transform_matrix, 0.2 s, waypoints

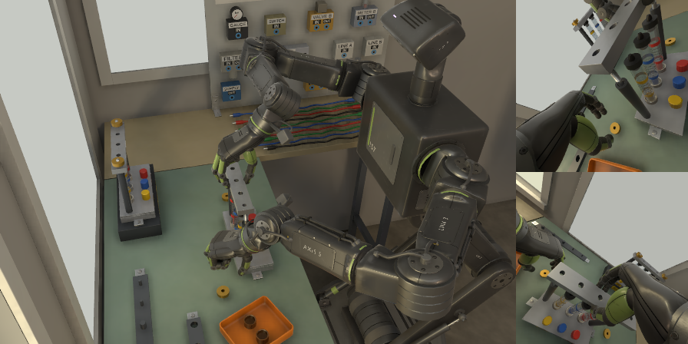R 467 -5 219, 4 1 -100, 100 -1 4, 31, tips 15 22 124, 24 67 126, 6 68 125, -10 43 56, -22 42 51. L 515 146 97, 3 -2 -100, -78 62 -4, 39, tips 15 -20 124, 23 -74 125, 6 -74 125, -10 -41 66, -22 -39 60. Base. Camera 625 874 959, -18 -76 -63, -97 24 0
right matrix: 0.005 0.999 0.043 0.467 1.000 -0.006 0.009 -0.005 0.010 0.043 -0.999 0.219; gripper: 0.031; thumb: 0.015 0.022 0.124; index: 0.024 0.067 0.126; middle: 0.006 0.068 0.125; ring: -0.010 0.043 0.056; little: -0.022 0.042 0.051
left matrix: -0.620 -0.784 0.034 0.515 -0.784 0.620 -0.019 0.146 -0.006 -0.039 -0.999 0.097; gripper: 0.039; thumb: 0.015 -0.020 0.124; index: 0.023 -0.074 0.125; middle: 0.006 -0.074 0.125; ring: -0.010 -0.041 0.066; little: -0.022 -0.039 0.060
base: 0.000 0.000 0.000

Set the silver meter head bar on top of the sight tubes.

right matrix: -0.004 0.999 0.032 0.467 1.000 0.003 0.002 -0.004 0.002 0.032 -0.999 0.217; gripper: 0.016; thumb: 0.017 0.043 0.119; index: 0.023 0.056 0.123; middle: 0.005 0.058 0.122; ring: -0.010 0.043 0.055; little: -0.021 0.042 0.051
left matrix: -0.620 -0.784 0.034 0.515 -0.784 0.620 -0.019 0.146 -0.006 -0.038 -0.999 0.097; middle: 0.006 -0.074 0.126; ring: -0.010 -0.041 0.065; little: -0.021 -0.039 0.059
